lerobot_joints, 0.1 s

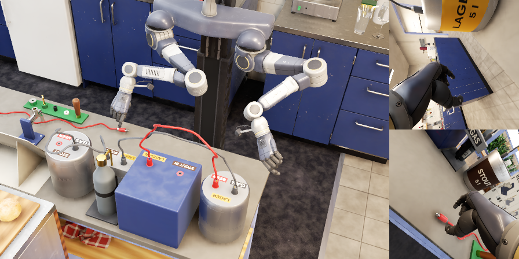R joints -52 74 110 132 -26 -82 -101, 376 -271 66, 3 -17 -98, 99 17 0, 33, tips 15 13 125, 15 81 125, 7 43 74, -10 41 65, -21 39 59. L joints 72 98 -107 110 34 -76 44, 473 460 154, -7 71 -70, -100 -9 0, 34, tips 15 -13 124, 15 -81 125, 6 -44 74, -10 -40 66, -21 -39 60. Torso joints 558. Base. Camera 1795 556 1488, -70 -24 -67, -35 94 3
{"right_j1.pos": -51.7, "right_j2.pos": 73.7, "right_j3.pos": 109.9, "right_j4.pos": 132.2, "right_j5.pos": -26.4, "right_j6.pos": -82.0, "right_j7.pos": -101.0, "right_grip.pos": 35, "right_thumb_x.pos": 15.0, "right_thumb_y.pos": 13.4, "right_thumb_z.pos": 124.6, "right_index_x.pos": 15.5, "right_index_y.pos": 80.5, "right_index_z.pos": 125.0, "right_middle_x.pos": 6.6, "right_middle_y.pos": 43.1, "right_middle_z.pos": 74.3, "right_ring_x.pos": -9.9, "right_ring_y.pos": 40.7, "right_ring_z.pos": 65.4, "right_little_x.pos": -21.1, "right_little_y.pos": 39.4, "right_little_z.pos": 59.3, "left_j1.pos": 71.6, "left_j2.pos": 98.3, "left_j3.pos": -106.8, "left_j4.pos": 110.0, "left_j5.pos": 33.7, "left_j6.pos": -76.3, "left_j7.pos": 43.8, "left_grip.pos": 36, "left_thumb_x.pos": 14.9, "left_thumb_y.pos": -13.0, "left_thumb_z.pos": 124.1, "left_index_x.pos": 14.9, "left_index_y.pos": -80.5, "left_index_z.pos": 125.3, "left_middle_x.pos": 6.4, "left_middle_y.pos": -43.7, "left_middle_z.pos": 74.0, "left_ring_x.pos": -9.7, "left_ring_y.pos": -40.3, "left_ring_z.pos": 65.9, "left_little_x.pos": -21.2, "left_little_y.pos": -39.1, "left_little_z.pos": 59.5, "t1.pos": 557.6, "forward.pos": 0.0, "left.pos": 0.0, "turn_left.pos": 0.0}

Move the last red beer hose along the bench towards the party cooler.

{"right_j1.pos": -51.8, "right_j2.pos": 72.0, "right_j3.pos": 112.7, "right_j4.pos": 130.9, "right_j5.pos": -23.3, "right_j6.pos": -80.9, "right_j7.pos": -101.5, "right_grip.pos": 27, "right_thumb_x.pos": 15.0, "right_thumb_y.pos": 18.4, "right_thumb_z.pos": 124.6, "right_index_x.pos": 15.5, "right_index_y.pos": 75.5, "right_index_z.pos": 126.0, "right_middle_x.pos": 6.6, "right_middle_y.pos": 43.8, "right_middle_z.pos": 73.8, "right_ring_x.pos": -9.9, "right_ring_y.pos": 40.7, "right_ring_z.pos": 65.1, "right_little_x.pos": -21.7, "right_little_y.pos": 39.4, "right_little_z.pos": 59.5, "left_j1.pos": 71.6, "left_j2.pos": 98.3, "left_j3.pos": -106.9, "left_j4.pos": 110.0, "left_j5.pos": 33.7, "left_j6.pos": -76.4, "left_j7.pos": 43.9, "left_grip.pos": 35, "left_thumb_x.pos": 15.1, "left_thumb_y.pos": -13.2, "left_thumb_z.pos": 123.9, "left_index_x.pos": 14.9, "left_index_y.pos": -81.3, "left_index_z.pos": 125.0, "left_middle_x.pos": 6.3, "left_middle_y.pos": -43.8, "left_middle_z.pos": 73.6, "left_ring_x.pos": -9.7, "left_ring_y.pos": -40.4, "left_ring_z.pos": 65.5, "left_little_x.pos": -21.4, "left_little_y.pos": -39.5, "left_little_z.pos": 59.2, "t1.pos": 557.6, "forward.pos": 0.0, "left.pos": -0.1, "turn_left.pos": 0.0}
